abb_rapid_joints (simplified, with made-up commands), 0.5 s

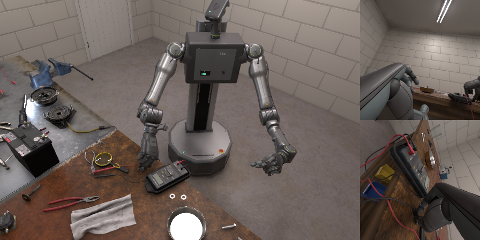R joints 46 30 88 13 -87 -27, 817 -443 904, 21 -53 -82, 93 37 -1, 1, tips 18 43 148, 19 68 150, 8 54 75, -12 51 67, -26 50 60. L joints 44 15 57 116 -51 -49, 837 99 908, 17 -95 -25, -68 7 -73, 38, tips 18 -17 138, 17 -95 139, 8 -52 88, -12 -48 78, -26 -47 71. Torso joints 602. Camera 1544 -342 1843, -74 7 -66, 6 100 4
T_ROB_R: MoveAbsJ [46.1,29.8,87.7,12.6,-87.1,-26.8], v10, fine, tool0;
T_ROB_R: g_MoveTo 0.6;
T_ROB_R: Set_thumb [17.8,42.6,148.0];
T_ROB_R: Set_index [18.8,68.3,150.0];
T_ROB_R: Set_middle [7.8,53.8,75.0];
T_ROB_R: Set_ring [-11.9,50.5,66.7];
T_ROB_R: Set_little [-26.1,49.8,60.4];
T_ROB_L: MoveAbsJ [43.8,15.2,56.5,116.2,-50.8,-48.6], v10, fine, tool0;
T_ROB_L: g_MoveTo 38.3;
T_ROB_L: Set_thumb [17.6,-17.2,138.0];
T_ROB_L: Set_index [17.5,-94.9,138.9];
T_ROB_L: Set_middle [7.8,-51.8,88.3];
T_ROB_L: Set_ring [-11.6,-47.8,78.4];
T_ROB_L: Set_little [-25.5,-46.7,71.2];
Set_torso [602.1];

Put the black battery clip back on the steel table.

T_ROB_R: MoveAbsJ [48.3,31.3,88.7,14.1,-90.2,-26.7], v80, fine, tool0;
T_ROB_R: g_MoveTo 0.0;
T_ROB_R: Set_thumb [18.8,47.6,146.0];
T_ROB_R: Set_index [19.8,62.3,148.0];
T_ROB_R: Set_middle [7.8,53.0,77.9];
T_ROB_R: Set_ring [-11.8,49.7,70.1];
T_ROB_R: Set_little [-25.0,48.6,63.7];
T_ROB_L: g_MoveTo 37.9;
T_ROB_L: Set_thumb [17.6,-17.1,137.5];
T_ROB_L: Set_middle [7.8,-51.8,88.4];
T_ROB_L: Set_ring [-11.6,-47.0,77.6];
T_ROB_L: Set_little [-25.3,-46.7,71.3];
